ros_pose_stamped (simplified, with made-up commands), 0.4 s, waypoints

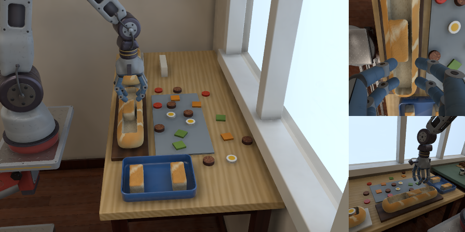R 605 102 151, 1 1 -100, 100 1 1, 28, tips 18 -22 146, 18 21 146, -18 21 146, -18 -21 146. Base. Camera 651 -1032 779, 8 84 -54, 100 -9 0
pose: {position: {x: 0.6053, y: 0.1025, z: 0.1514}, orientation: {x: 0.704, y: 0.710, z: 0.004, w: 0.000}}
gripper: {position: 0.0275}
thumb: {thumb_x: 0.0184, thumb_y: -0.0223, thumb_z: 0.1462}
index: {index_x: 0.0184, index_y: 0.0212, index_z: 0.1460}
middle: {middle_x: -0.0184, middle_y: 0.0211, middle_z: 0.1460}
ring: {ring_x: -0.0184, ring_y: -0.0214, ring_z: 0.1461}
base: {forward: 0.0000, left: 0.0000, turn_left: 0.000}

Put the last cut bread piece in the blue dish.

pose: {position: {x: 0.5940, y: 0.1516, z: 0.1154}, orientation: {x: 0.707, y: 0.707, z: 0.004, w: 0.001}}
gripper: {position: 0.0520}
thumb: {thumb_x: 0.0184, thumb_y: -0.0338, thumb_z: 0.1463}
index: {index_x: 0.0184, index_y: 0.0340, index_z: 0.1463}
middle: {middle_x: -0.0184, middle_y: 0.0339, middle_z: 0.1464}
ring: {ring_x: -0.0184, ring_y: -0.0340, ring_z: 0.1464}
